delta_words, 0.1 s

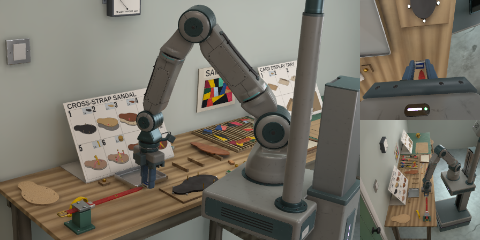R -78 766 1606, -1 100 0, 67 1 -75, 27. Base. Camera 837, 1 32 95, 100 -4 0

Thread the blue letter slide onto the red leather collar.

R left 2 up 1 near 2 close 26 B500500500
